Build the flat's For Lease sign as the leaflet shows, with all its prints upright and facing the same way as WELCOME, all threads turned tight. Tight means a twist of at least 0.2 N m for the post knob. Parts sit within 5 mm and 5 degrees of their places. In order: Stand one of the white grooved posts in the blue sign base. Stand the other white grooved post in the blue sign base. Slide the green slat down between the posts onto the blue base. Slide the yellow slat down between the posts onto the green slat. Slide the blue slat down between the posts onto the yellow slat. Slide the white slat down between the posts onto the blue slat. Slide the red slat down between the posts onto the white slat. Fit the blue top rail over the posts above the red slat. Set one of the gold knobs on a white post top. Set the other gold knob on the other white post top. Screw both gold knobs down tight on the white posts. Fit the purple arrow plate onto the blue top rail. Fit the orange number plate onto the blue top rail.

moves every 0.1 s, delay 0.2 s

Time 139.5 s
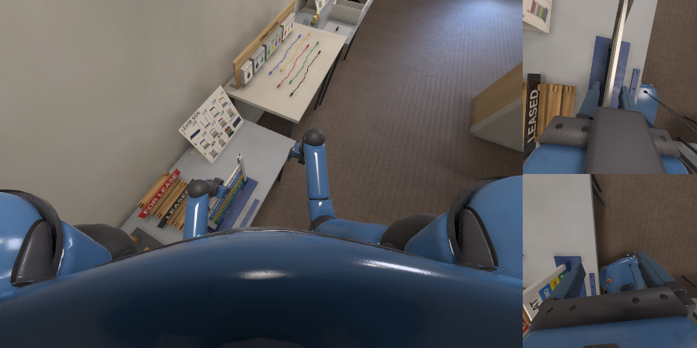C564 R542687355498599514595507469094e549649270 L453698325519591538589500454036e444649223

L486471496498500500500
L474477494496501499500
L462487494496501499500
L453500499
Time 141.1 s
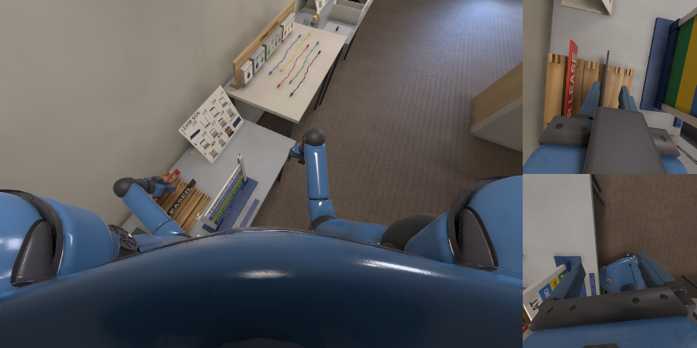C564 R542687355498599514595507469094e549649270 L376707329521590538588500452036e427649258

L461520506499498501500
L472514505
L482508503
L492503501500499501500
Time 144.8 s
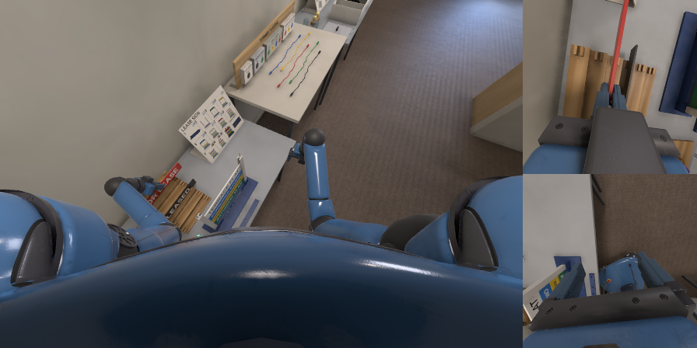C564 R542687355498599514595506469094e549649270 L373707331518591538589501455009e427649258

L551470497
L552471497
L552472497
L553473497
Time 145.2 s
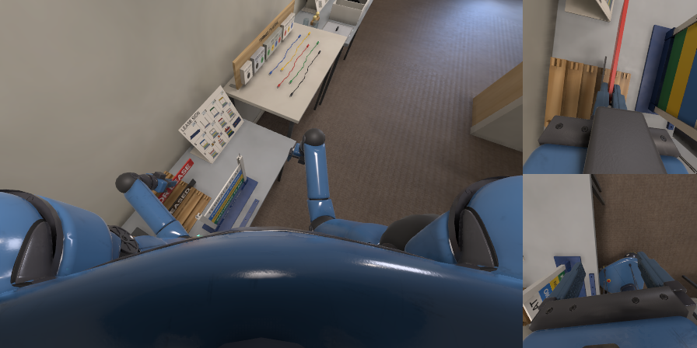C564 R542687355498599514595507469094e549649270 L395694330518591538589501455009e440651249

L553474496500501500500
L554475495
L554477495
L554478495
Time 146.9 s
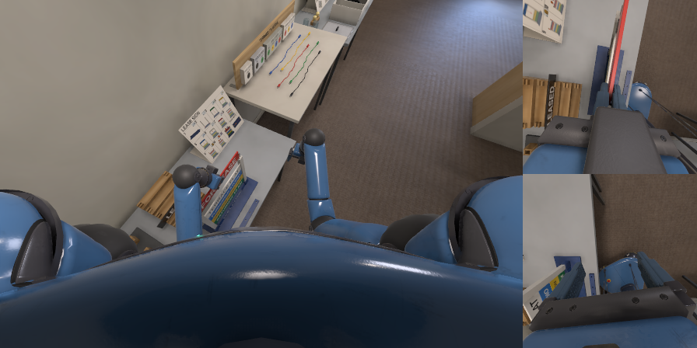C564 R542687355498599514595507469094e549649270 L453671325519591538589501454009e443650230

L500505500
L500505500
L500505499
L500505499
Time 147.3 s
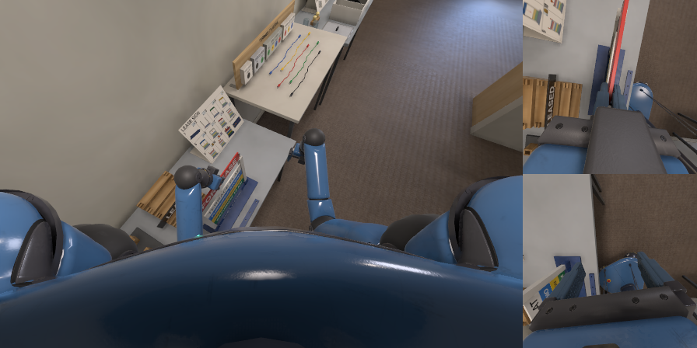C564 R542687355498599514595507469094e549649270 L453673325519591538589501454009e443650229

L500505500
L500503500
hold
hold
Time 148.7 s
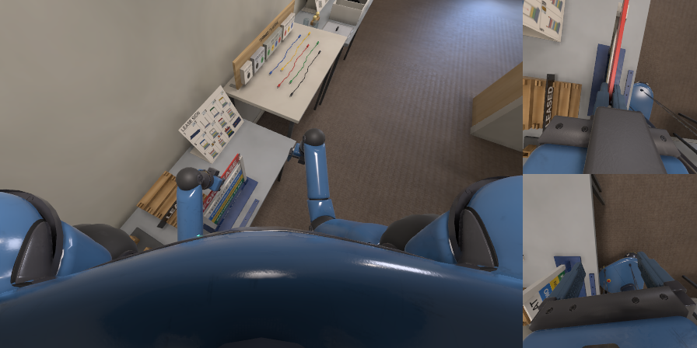C564 R542687355498599514595507469094e549649270 L453678325519591538589501454009e443649227

L500515499501499500500
L500513500
L500511500
hold
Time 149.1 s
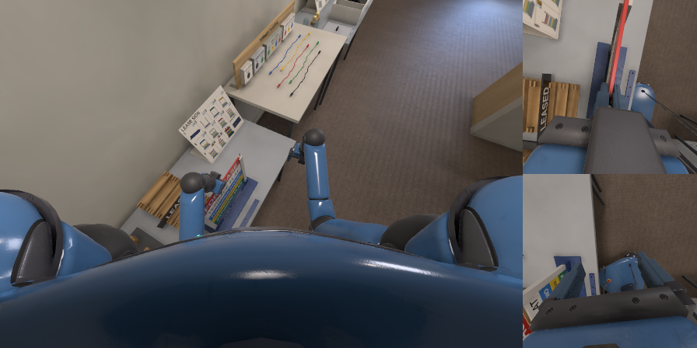C564 R542687355498599514595507469094e549649270 L453685325519590538589501454009e443649225

L500501499
hold
L500500500
L500500500500500500527
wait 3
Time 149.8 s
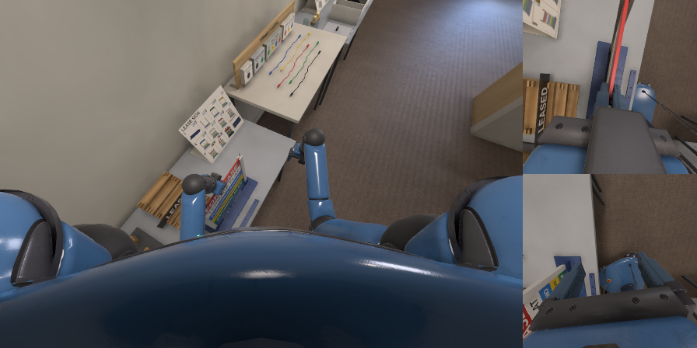C564 R542687355498599514595507469094e549649270 L453686325518590538589501454009e443649224

hold
hold
hold
hold
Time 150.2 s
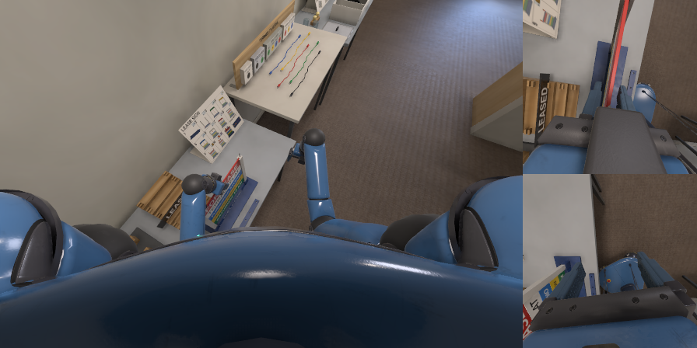C564 R542687355498599514595507469094e549649270 L453686325518590538589501454036e443649224

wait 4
L500498500
L500490500
L501480499500500500512
L504473497
L508472492501498500500
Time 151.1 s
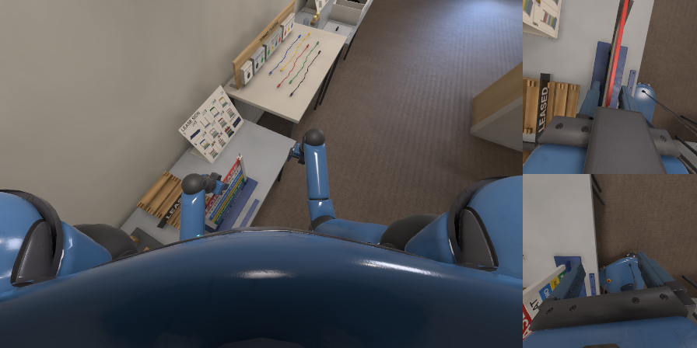C564 R542687355498599514595507469094e549649270 L453683325518590538589501454036e443649225

L515481483502496500500
L522493476502495501500
L523511475501496500500
L521527477501498499500
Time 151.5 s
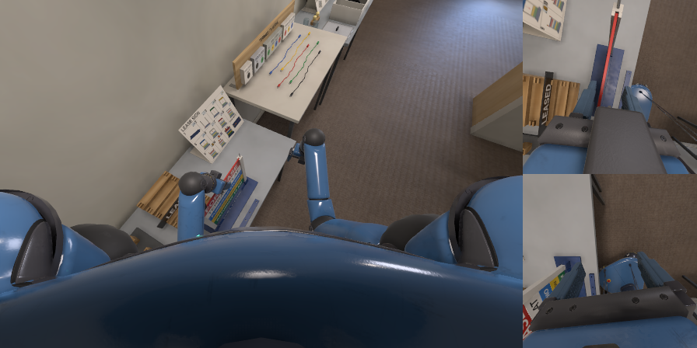C564 R542687355498599514595507469094e549649269 L459674318516590541591503459048e439647219

L518541479500499498500
L515551480499500497500
L511556481499502498500
L508557481
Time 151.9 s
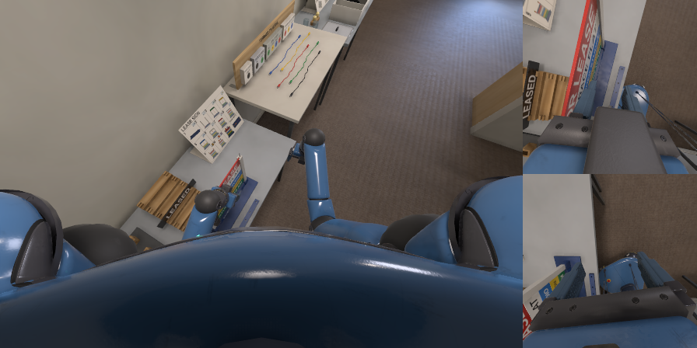C564 R542687355498599514595507469094e549649270 L467687310516589542592502461048e430643210

L505557481499502500500
L502557482499503500500
L501558482499503500500
L501557483499503500500
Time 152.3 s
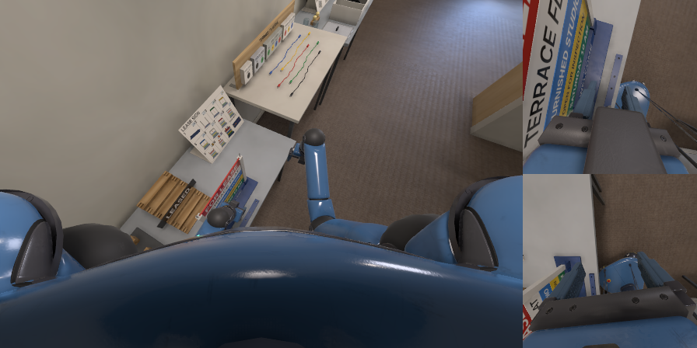C564 R542687355498599514595507469094e549649270 L470716301518590540591500458048e424642209

L501552484499503500500
L501546486499502500500
L501535489499501501500
L501523493
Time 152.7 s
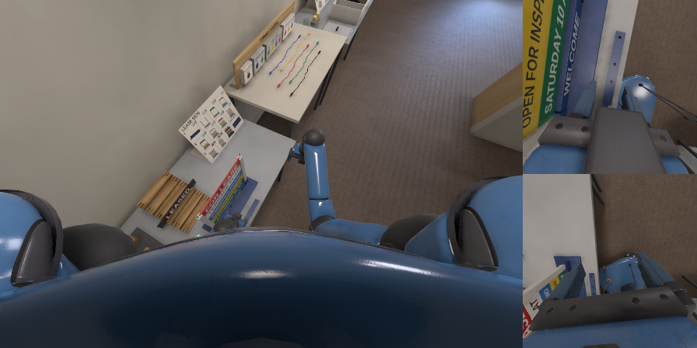C564 R542687355498599514595507469094e549649270 L471738294520590538589500455048e424644214

L500511496500501500500
hold
hold
hold
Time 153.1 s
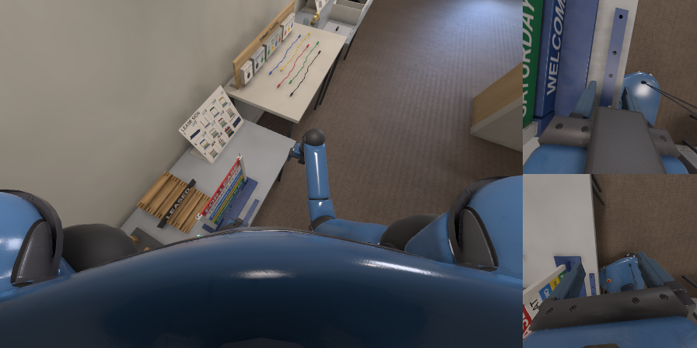C564 R542687355498599514595507469094e549649270 L471747292520591538588500453048e424645217

L500507500
L500515500
L500517500
L500517500499500500500
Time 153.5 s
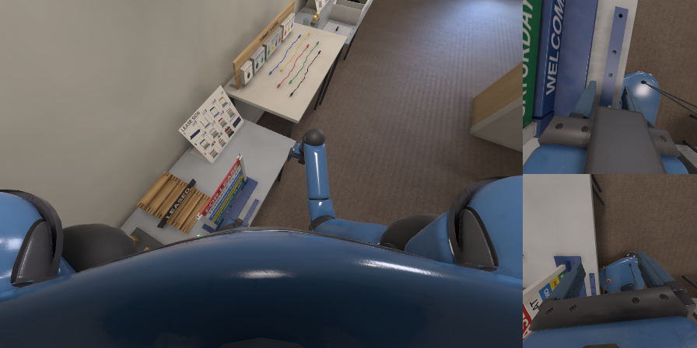C564 R542687355498599514595507469094e549649270 L471750292520590538588500453048e425645219

L500516500
L500514499
L500508500
hold
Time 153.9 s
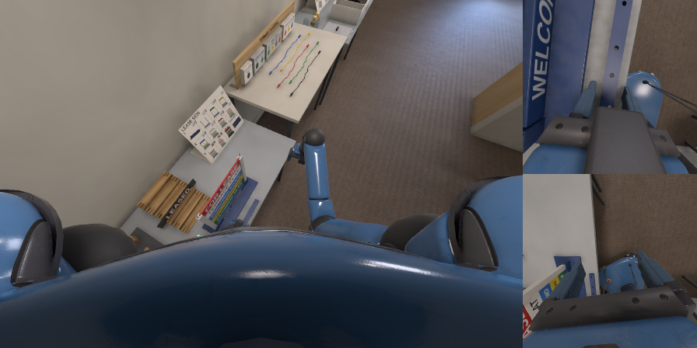C564 R542687355498599514595507469094e549649270 L471757292520591537589500453048e428647223

hold
L500500500500500500460
L500500500500500500460
L500499500500500500460
L500499500500500500460
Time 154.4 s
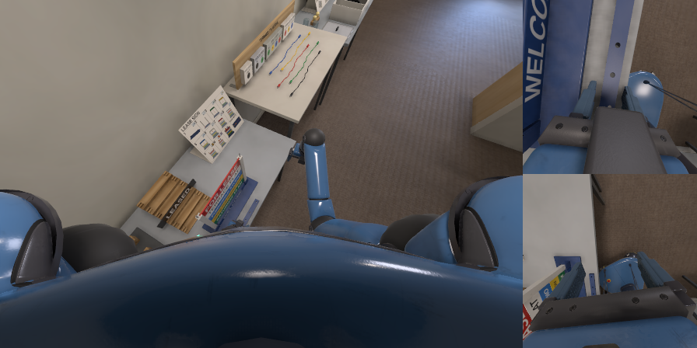C564 R542687355498599514595507469094e549649270 L471758292520591537588500453046e429647223

L500500500500500500468
hold
L500498500
L500490500
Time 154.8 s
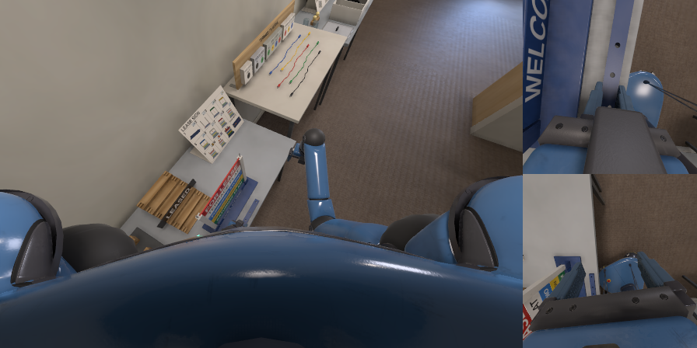C564 R542687355498599514595507469094e549649270 L471758292520591537588500453027e429647223

L501481500
L500474499
L500469501
L501466504
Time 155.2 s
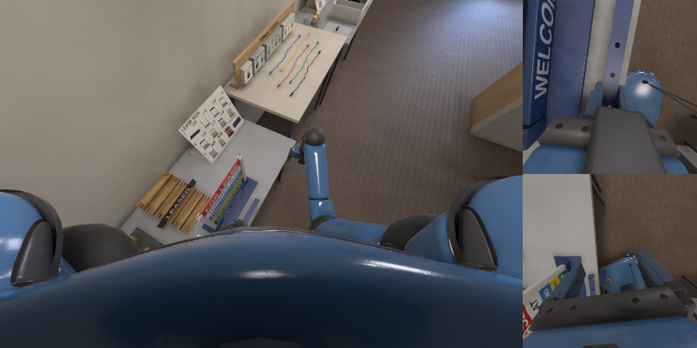C564 R542687355498599514595507469094e549649270 L471748292520591537588500453027e426646218

L502463509
L504457516499499500500
L505451521498499501500
L506448524497499501500
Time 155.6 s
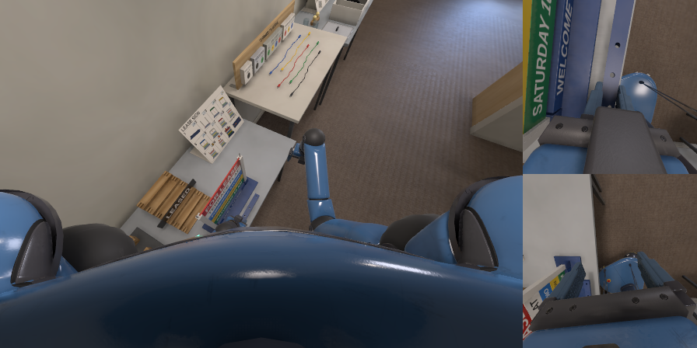C564 R542687355498599514595507469094e549649270 L472733296520591536589499454027e424643213

L506447525
L505446525498500500500
L503446524
L499445523
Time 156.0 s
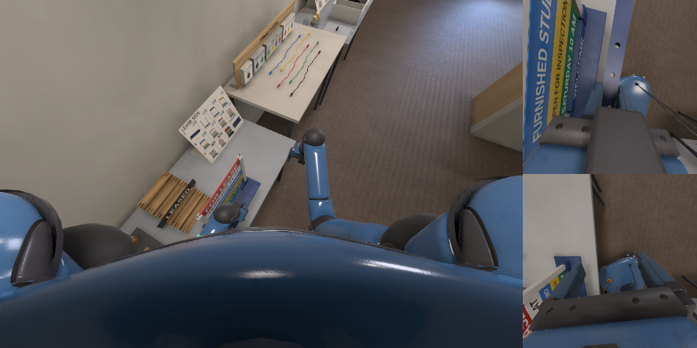C564 R542687355498599514595507469094e549649270 L474706308519593533589498454027e429645215

L493446521
L484447520501499500500
L478448518502500499500
L476453516503500499500
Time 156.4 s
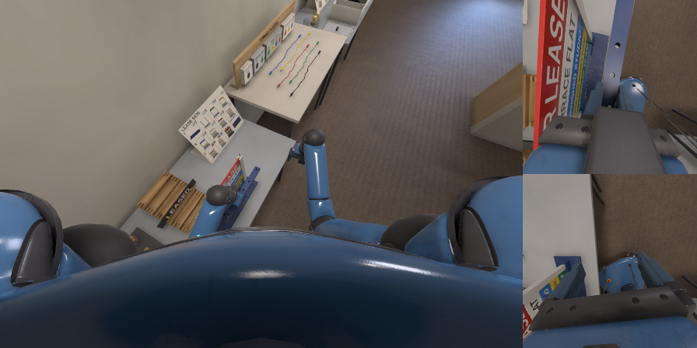C564 R542687355498599514595507469094e549649270 L469682317519592533589498455027e436648222

L475459515503500499500
L473473514502500500500
L473488513501500501500
L480500509501500501500
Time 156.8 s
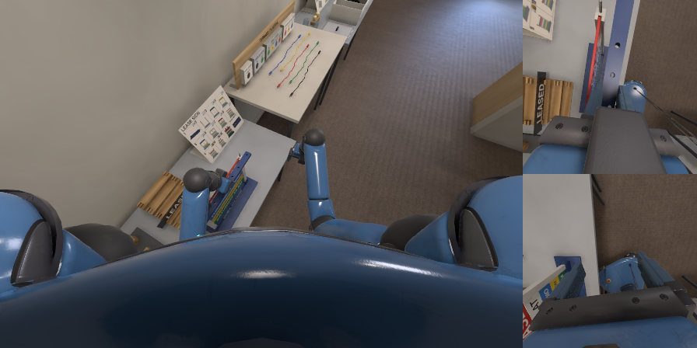C564 R542687355498599514595507469094e549649270 L458667323520591536589499454027e442650230

L488507506
L494506502500500501500
hold
hold
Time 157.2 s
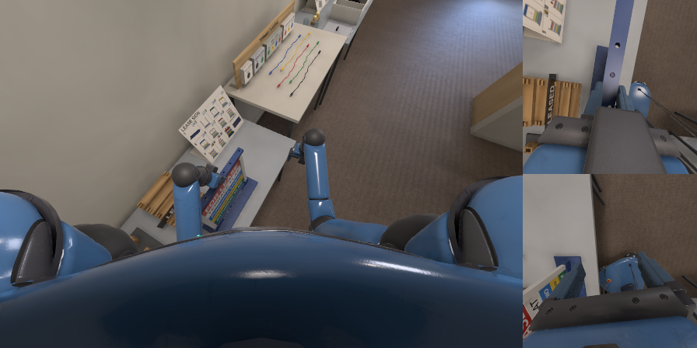C564 R542687355498599514595507469094e549649270 L453669325520591537589500454027e444650231

hold
L500500500
L500502500
L500504500501501500500
L500505500
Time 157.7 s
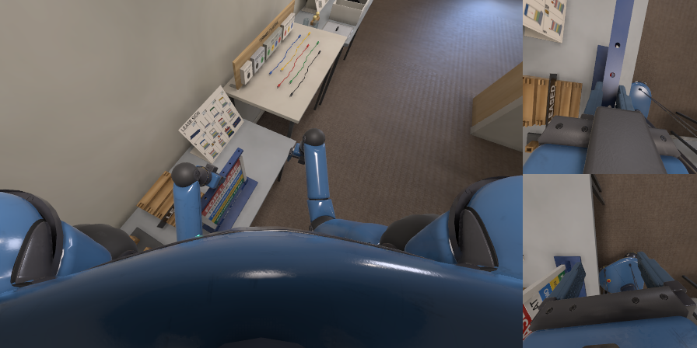C564 R542687355498599514595507469094e549649270 L453669325519591537589500454027e443650231

L500504499
L500504499
L500505500
L500505500
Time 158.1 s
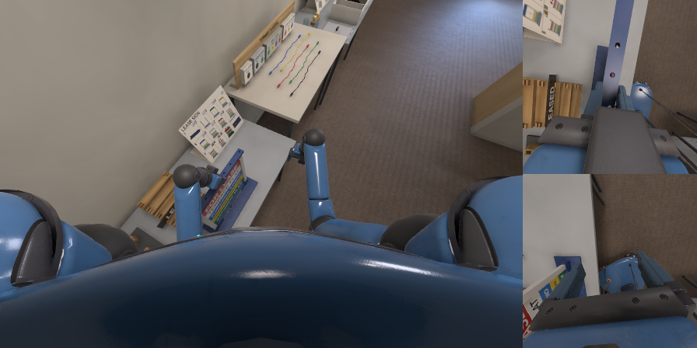C564 R542687355498599514595507469094e549649270 L453671325520591537588500453027e444650230

L500504500
L500504500
L500504499
L500505499
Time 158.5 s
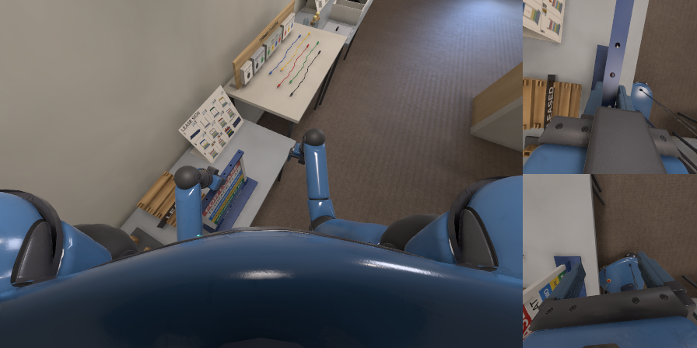C564 R542687355498599514595507469094e549649270 L453674325520591538588500453027e444650229

L500505500
L500504500
L500504500
L500504500
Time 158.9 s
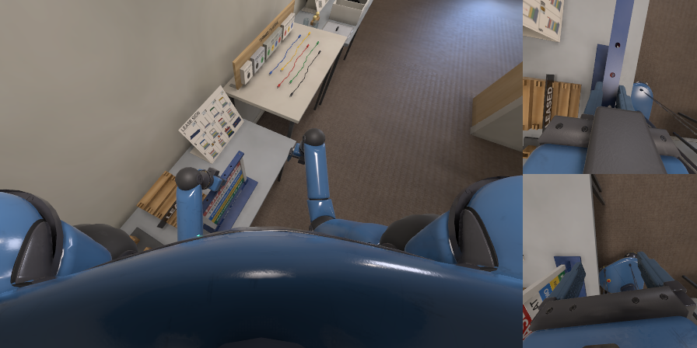C564 R542687355498599514595507469094e549649270 L453676325520591537588500453027e444650228

L500504500
hold
L500499500
hold
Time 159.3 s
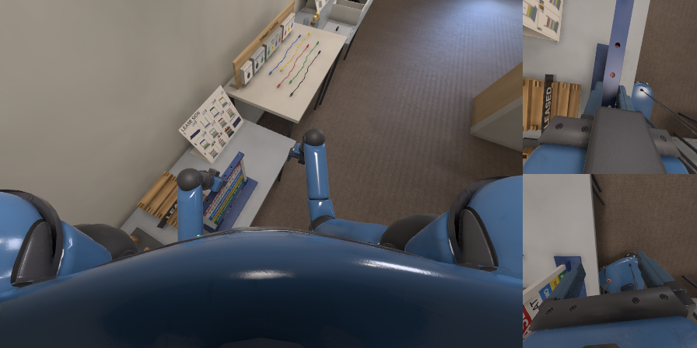C564 R542687355498599514595507469094e549649270 L453678325519591537588500453027e443650227

hold
hold
hold
hold
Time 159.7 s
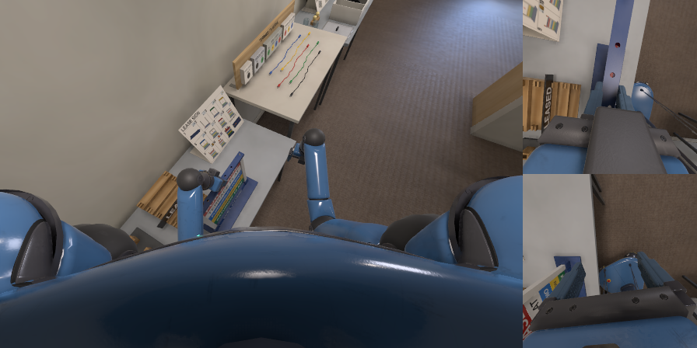C564 R542687355498599514595507469094e549649270 L453677325519591537588500453027e444649227

R499496509502502500500 L500500499500500500521
R498492520504505501500
R496487534506508502500
R495483545508511503500
R495480554510514504500
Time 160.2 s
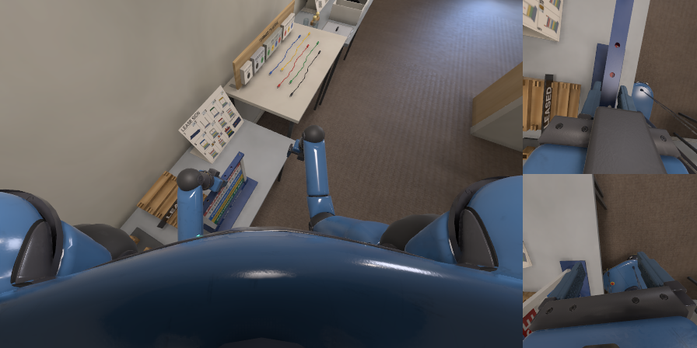C564 R541683364497598520592510462094e549647276 L453677325519591537588500453047e443649228

R495478558511515505500 L500498500
R495478555510513505500 L500491500
R495481547509511505500 L501482500500499500500
R496486535507508504500 L502473498499498500500
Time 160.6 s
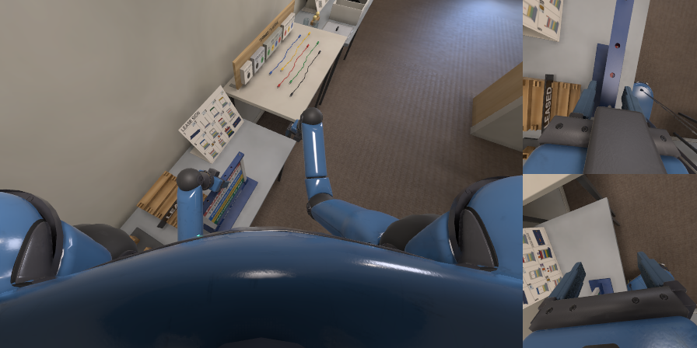C564 R539674388496594534581523446094e547641291 L453676325519591537588500453048e444650228

R497491522505506502500 L502469496497497501497
R499495511503503501500 L503475496497495502500
R500498503 L503484496497495502500
L502492497498497501500
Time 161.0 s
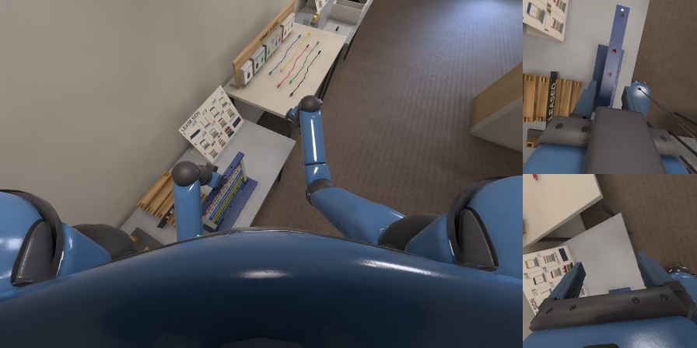C564 R537670399496591541575530441094e546637298 L454664324516592536591501458048e443651234

hold
hold
hold
hold
hold
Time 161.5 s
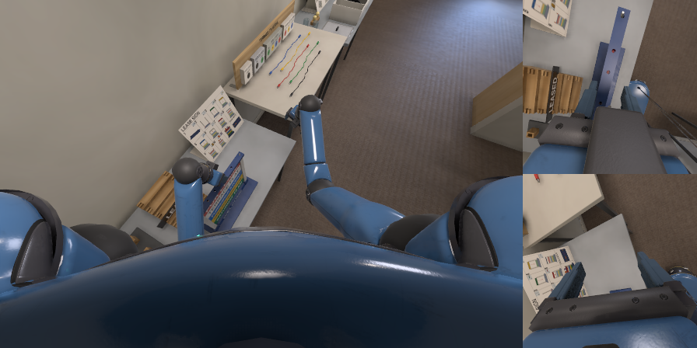C564 R537670399496591542575530441094e547637298 L454662323514593535592501460045e443651236

B500500502
B501499509
B501498518
L500499500 B501497528
B502497537
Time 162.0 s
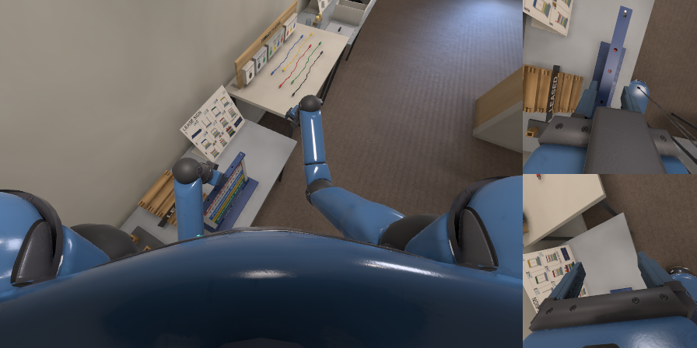C564 R537670399496591542575530441094e546637298 L454662323514593535592501460045e442651236

B503496545
B504495553
B504495560
B504494566
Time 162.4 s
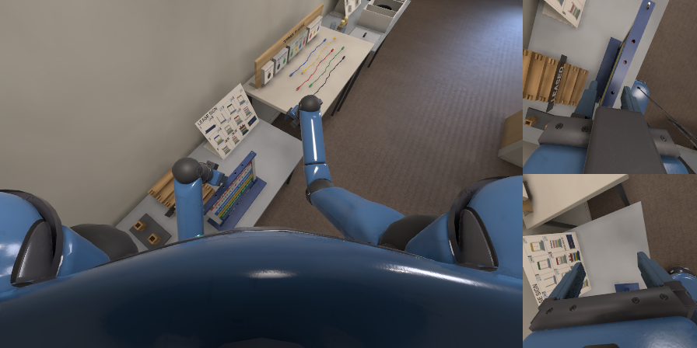C564 R537670399496591542575530441094e546637298 L454662323514593535592501460045e443651236

B504494570
B504493574
L500500499 B505493577
B505493578
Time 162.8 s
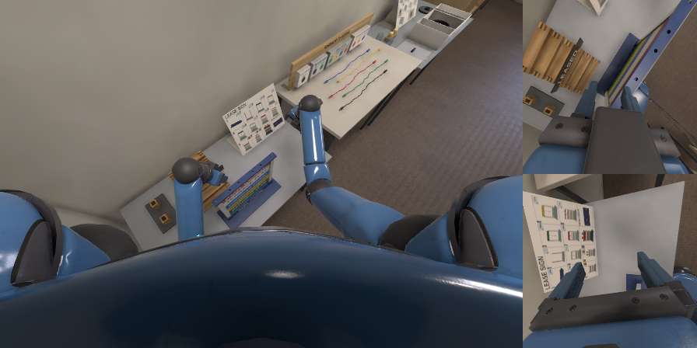C564 R537670399496591542575530441094e546637297 L454662323514593535592501460045e443651236

B505494579
B505493578
B505493576
B505494573
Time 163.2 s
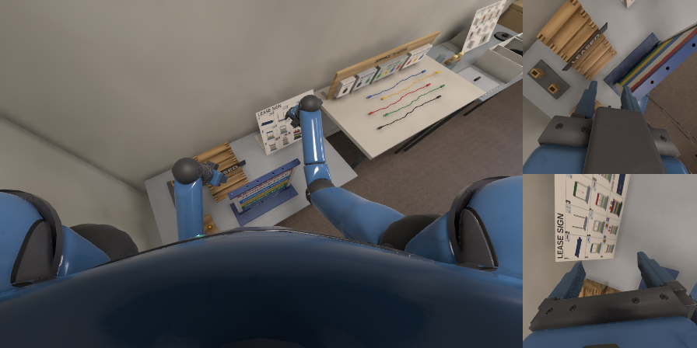C564 R537670399496591542575530441094e546637297 L454662323514593534592501460045e443651236

B504494569
B504494564
B503495557
B503496550
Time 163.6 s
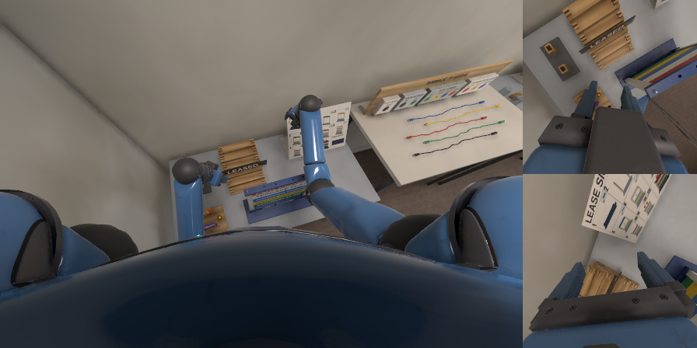C564 R537670399496591542575530441094e548637296 L454662323514593535592501460045e443651237

B502496542
B502497534
B502498524
B501499515
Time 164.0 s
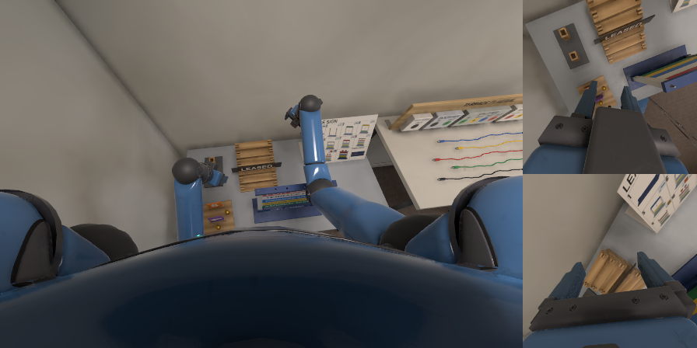C564 R537670399496591542575530441094e547637297 L454662323514593535592501460045e443651236

B500500507
B500503511
B501508525
B501514542
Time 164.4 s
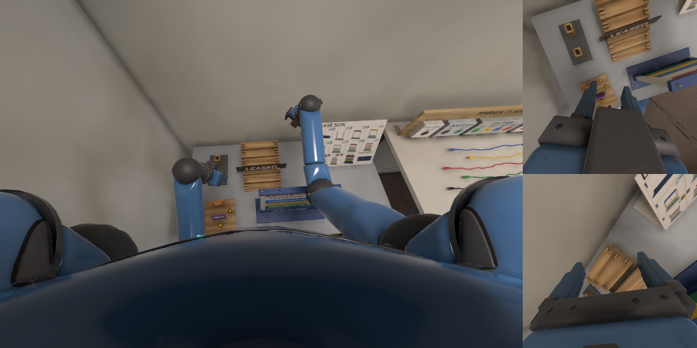C564 R537670399496591542575530441094e546637297 L454662323514593535592501460045e442651236

B501518554
B501521562
B501521563
B500519558
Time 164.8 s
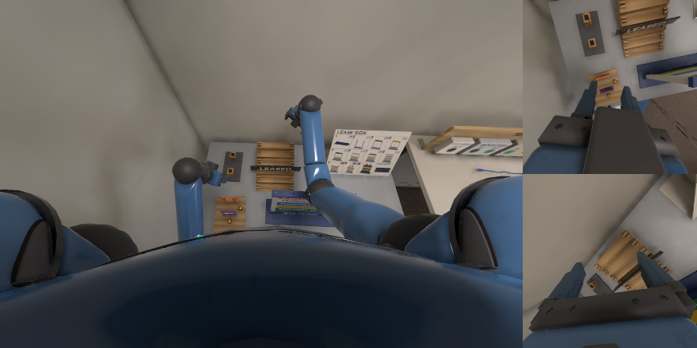C564 R537670399496591542575530441094e546637297 L454662323514593534592501460045e442651235

B500515547
B500510533
B500504515
hold
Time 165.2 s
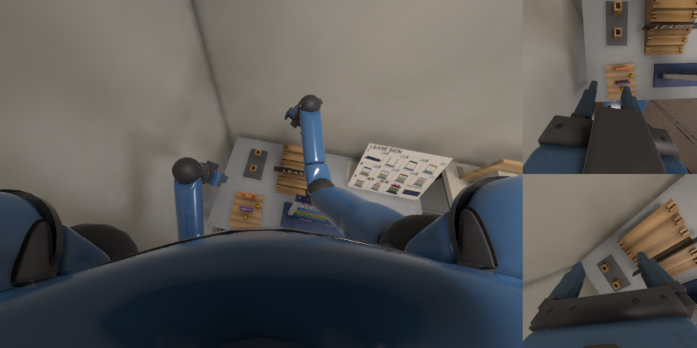C564 R538670399497591542575530441094e548637298 L455662323515593535592500460045e444651236

hold
hold
hold
hold
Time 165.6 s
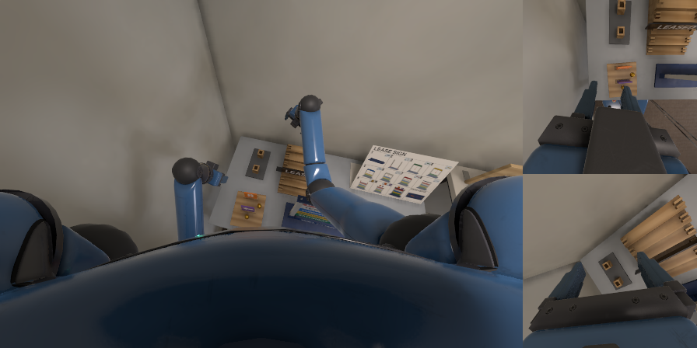C564 R537670399496591542575530441094e546637297 L454662323514593535592501460045e442651235

hold
hold
hold
hold
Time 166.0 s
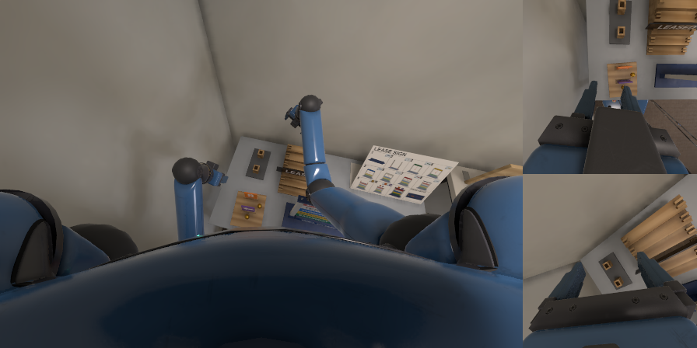C564 R537670399496591542575530441094e547637298 L455662323514593535592501460045e443651236

L503509496499499500500
L504520490497499501500
L506533484495498502500
L509544479494497502500
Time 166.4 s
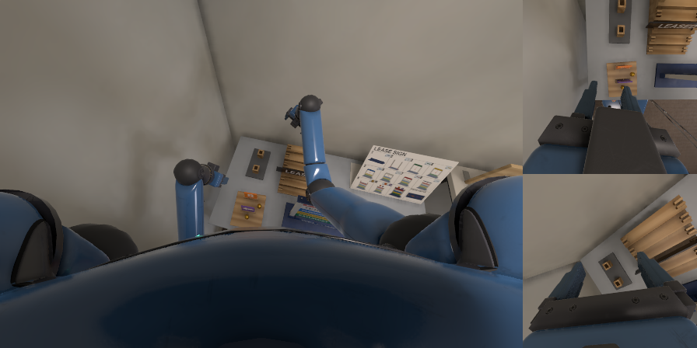C564 R537670399496591542575530441094e546637297 L455667321513594533592500461045e442650232

L512551476493497502500
L512554475493497502500
L513556476492496503500
L514556477492496503500
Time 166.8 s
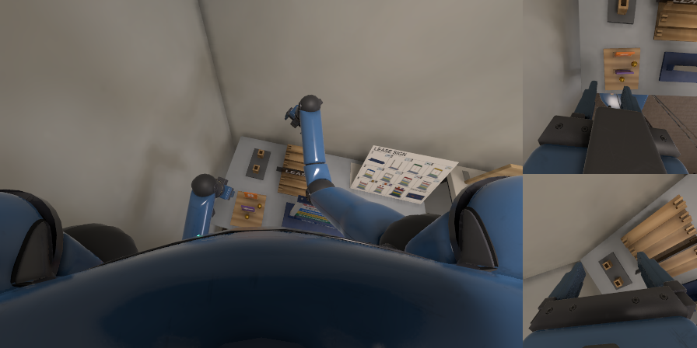C564 R537670399496591542575530441094e547637298 L460689312509597523594500465045e438648222

L514557479492496503500
L515557483493496503500
L517557489493497502500
L517557494493497501500
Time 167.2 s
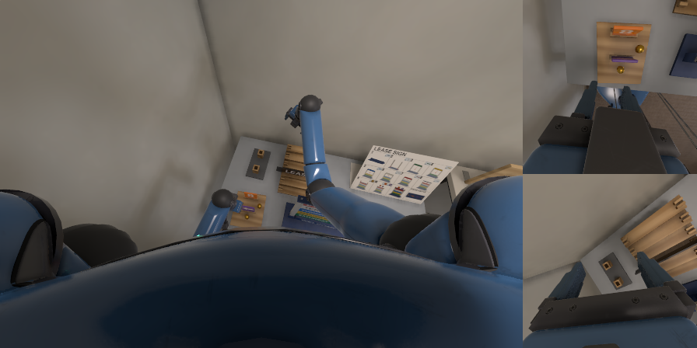C564 R537670399496591542575530441094e547637298 L468718302502599510596501472045e433648223

L517553499494497501500
L516547503495498501500
L512535503496499501500
L507523501498499500500
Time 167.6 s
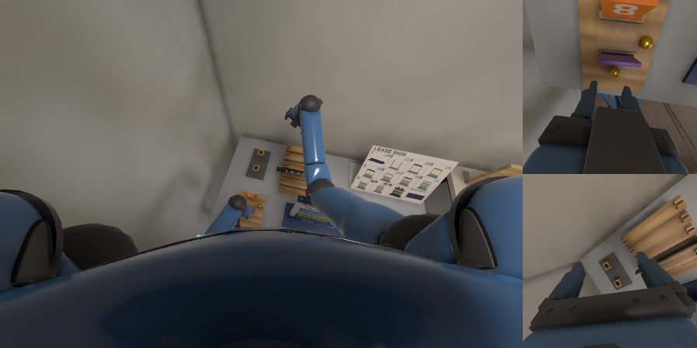C564 R537670399496591542575530441094e546637297 L475740302500600502597501476045e438651235

L504511500
hold
L500499500500500500500
hold
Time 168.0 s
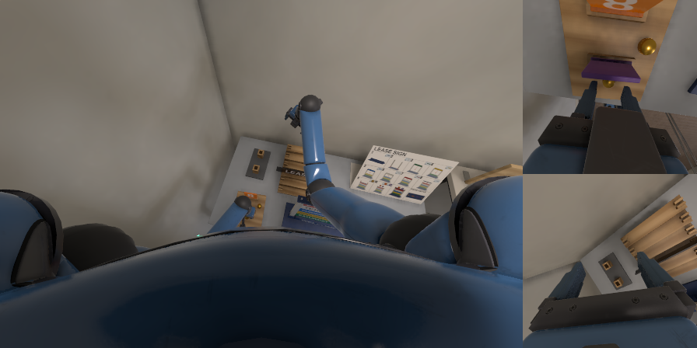C564 R537670399496591542575530441094e546637298 L476745302500600501597500476045e440651240

L500501500
L499508500
L498514500
L498517500
